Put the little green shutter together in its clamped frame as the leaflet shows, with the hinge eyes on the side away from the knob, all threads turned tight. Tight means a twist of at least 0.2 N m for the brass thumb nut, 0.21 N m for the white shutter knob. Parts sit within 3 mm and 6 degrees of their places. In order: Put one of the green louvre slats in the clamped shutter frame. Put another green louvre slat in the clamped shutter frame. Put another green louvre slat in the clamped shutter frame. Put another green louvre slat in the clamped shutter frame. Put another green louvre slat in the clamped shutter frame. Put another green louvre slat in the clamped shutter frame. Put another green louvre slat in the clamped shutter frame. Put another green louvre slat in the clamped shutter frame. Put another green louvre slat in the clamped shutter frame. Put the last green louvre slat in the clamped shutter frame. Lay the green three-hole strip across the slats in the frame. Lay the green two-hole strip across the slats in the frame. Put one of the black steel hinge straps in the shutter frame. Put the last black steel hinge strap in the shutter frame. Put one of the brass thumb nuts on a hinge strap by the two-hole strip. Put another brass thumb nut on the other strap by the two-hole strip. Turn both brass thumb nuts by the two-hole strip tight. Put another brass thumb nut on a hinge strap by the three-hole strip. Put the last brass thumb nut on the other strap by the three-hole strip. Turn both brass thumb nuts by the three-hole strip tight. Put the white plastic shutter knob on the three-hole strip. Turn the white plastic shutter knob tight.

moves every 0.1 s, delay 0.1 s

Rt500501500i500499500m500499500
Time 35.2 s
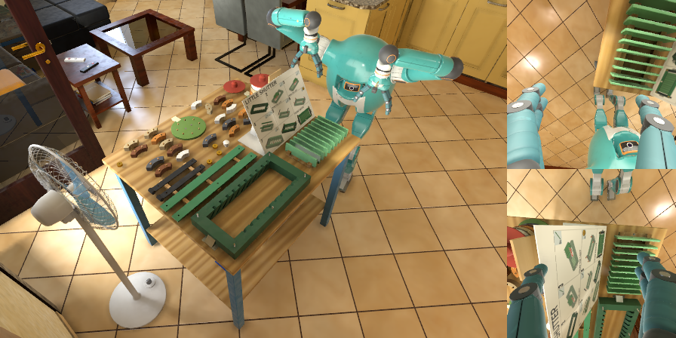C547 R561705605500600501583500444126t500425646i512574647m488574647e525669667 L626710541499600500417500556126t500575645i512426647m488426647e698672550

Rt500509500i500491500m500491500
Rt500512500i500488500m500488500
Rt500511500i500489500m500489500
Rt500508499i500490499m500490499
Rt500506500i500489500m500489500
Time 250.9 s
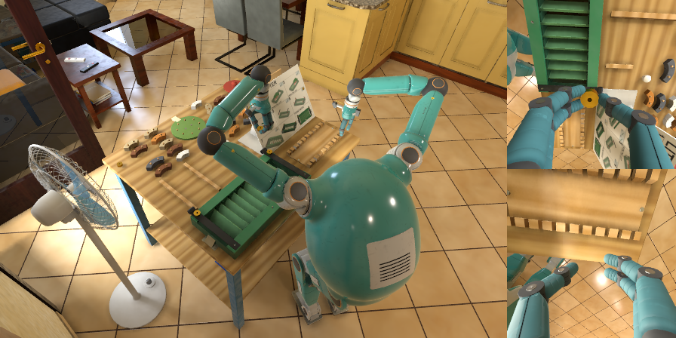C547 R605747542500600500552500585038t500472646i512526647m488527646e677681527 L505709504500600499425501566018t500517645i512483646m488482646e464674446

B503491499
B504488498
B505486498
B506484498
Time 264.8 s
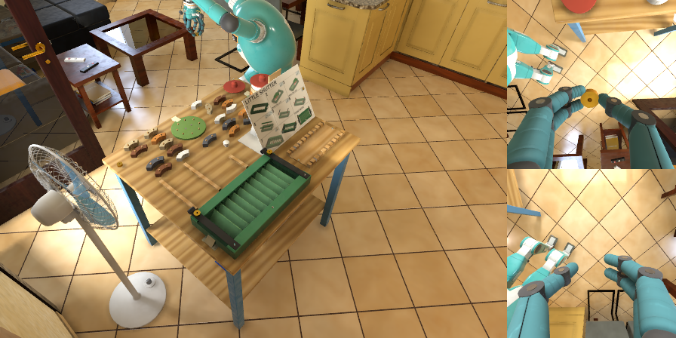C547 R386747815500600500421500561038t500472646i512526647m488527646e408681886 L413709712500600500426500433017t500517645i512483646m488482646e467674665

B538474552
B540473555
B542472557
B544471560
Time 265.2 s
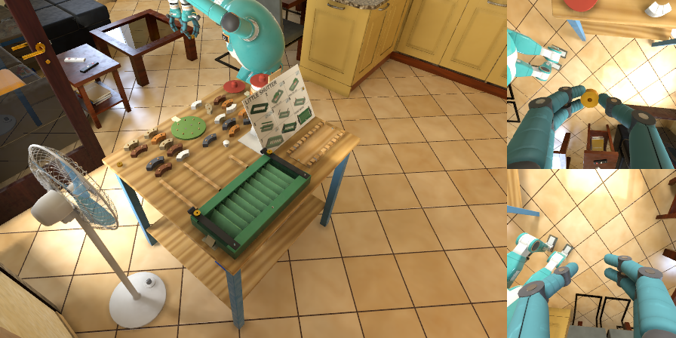C547 R365747803500600500412500548038t500472646i512526647m488527646e376681876 L408709704500600500438500422017t500517645i512483646m488482646e468674667

B546470562
B548468564
B549467566
B550467569
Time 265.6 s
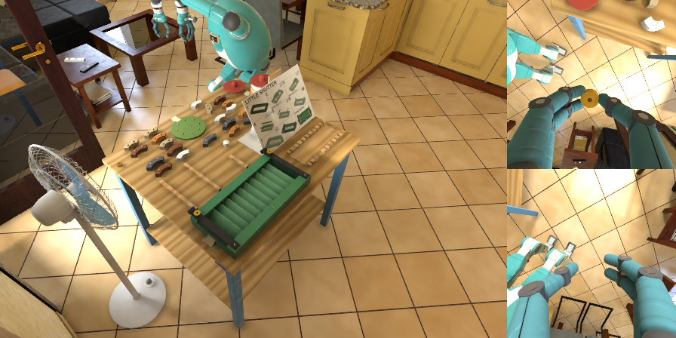C547 R342747783500600500405500531038t500472646i512526647m488527646e339681857 L403709695500600500453500412017t500517645i512483646m488482646e469674669

B552467571
B553466572
B554465573
B555464574
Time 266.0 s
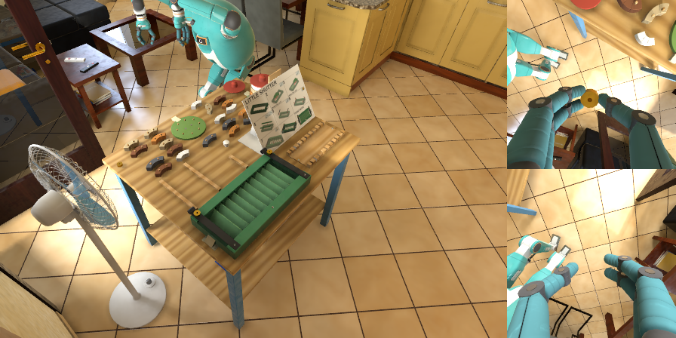C547 R322747756500600500400500510038t500472646i512526647m488527646e303681828 L400709683500600500473500404017t500517645i512483646m488482646e470674672

B556464575
B556464575
B557463576
B557463576
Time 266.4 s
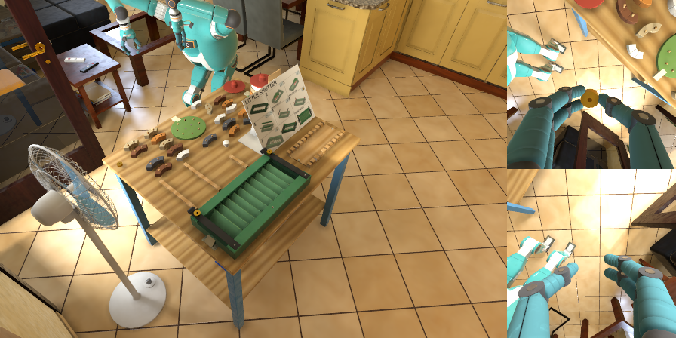C547 R306747724500600500401500487038t500472646i512526647m488527646e272681790 L399709670500600500496500400017t500517645i512483646m488482646e470674675

B557463577
B557464576
B557464576
B556464576
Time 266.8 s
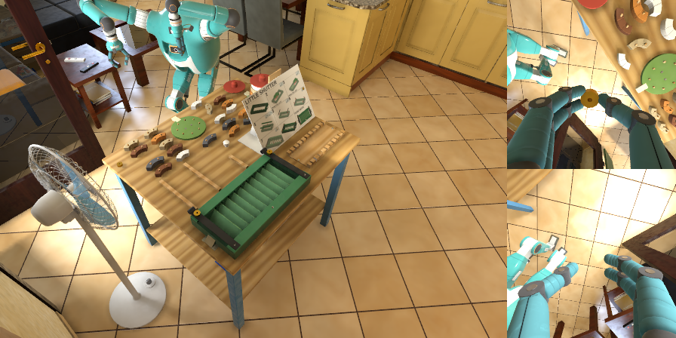C547 R298747688500600500407500465038t500472646i512526647m488527646e250681744 L401709657500600500519500402017t500517645i512483646m488482646e469674678

B555464575
B555464574
B554465573
B553465572
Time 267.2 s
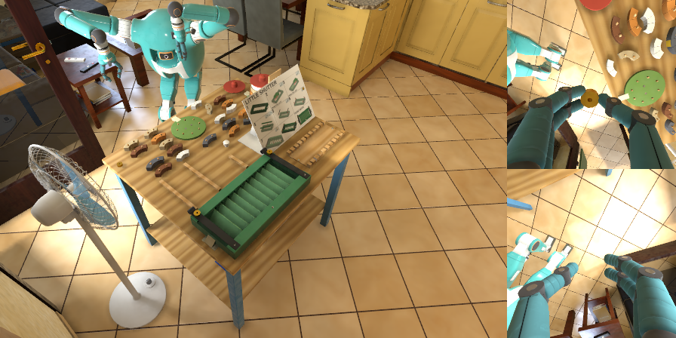C547 R299747651500600500417500444038t500472646i512526647m488527646e239681695 L406709645500600500541500409017t500517645i512483646m488482646e467674681

B552466570
B551467569
B550468567
B548468565
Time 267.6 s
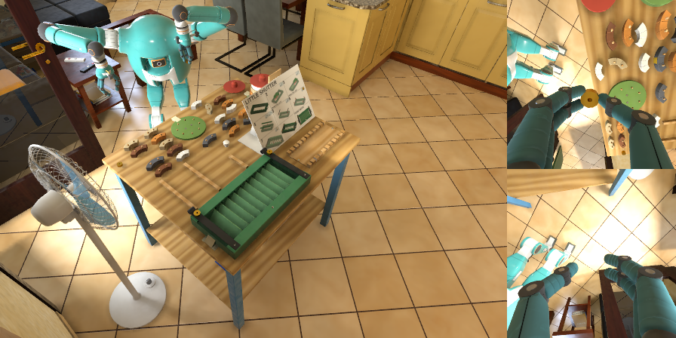C547 R308747618500600500431500428038t500472646i512526647m488527646e240681648 L414709635500600500559500420017t500517645i512483646m488482646e466674683

B546469562
B544470560
B542472558
B540473555
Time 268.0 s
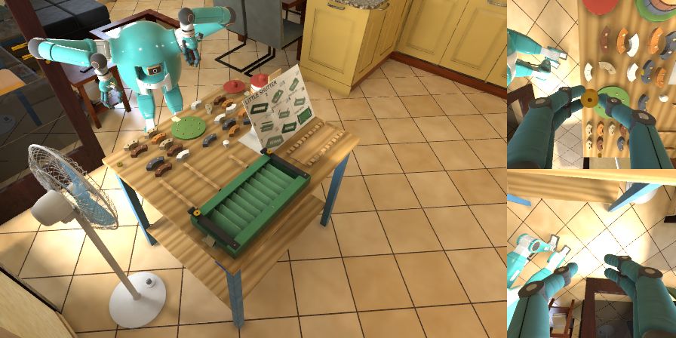C547 R321747591500600500446500416038t500472646i512526647m488527646e249681607 L422709627500600500574500432017t500517645i512483646m488482646e463674685

B538474552
B536476549
B534477546
B531478543
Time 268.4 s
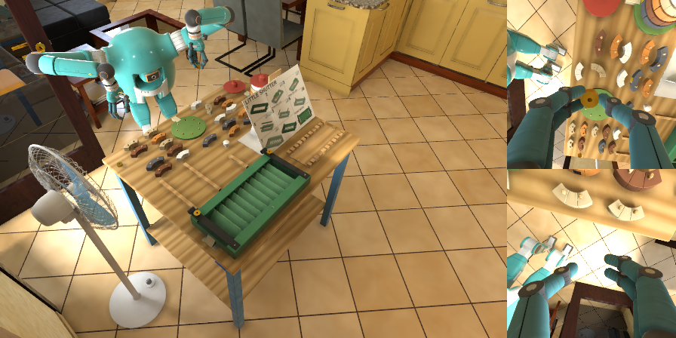C547 R336747570500600500460500408038t500472646i512526647m488527646e262681575 L430709622500600500584500445017t500517645i512483646m488482646e462674686

B529480540
B526482536
B524484532
B521485529
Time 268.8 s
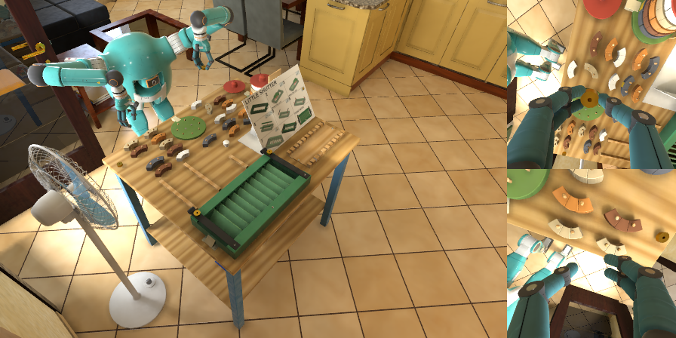C547 R350747556500600500472500404038t500472646i512526647m488527646e276681552 L436709619500600500590500456017t500517645i512483646m488482646e460674686

B518487525
B515489521
B513491518
B510493514
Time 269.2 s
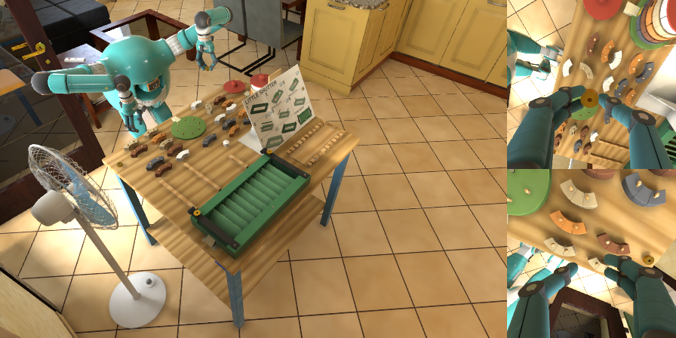C547 R359747548500600500479500402038t500472646i512526647m488527646e286681538 L441709618500600501593501463017t500517645i512483646m488482646e459674686

B507495510
B504497506
hold
hold
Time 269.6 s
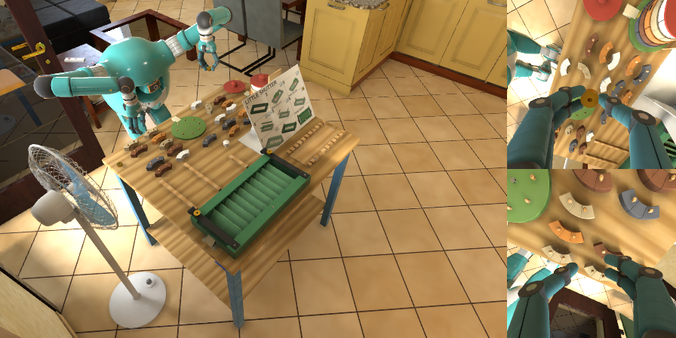C547 R363747545500600500483500402038t500472646i512526647m488527646e290681532 L443709617500600501594501466017t500517645i512483646m488482646e459674687

R500500500500498500500
R498500497500490500500
R495501493500480500500
R492502489500467500500
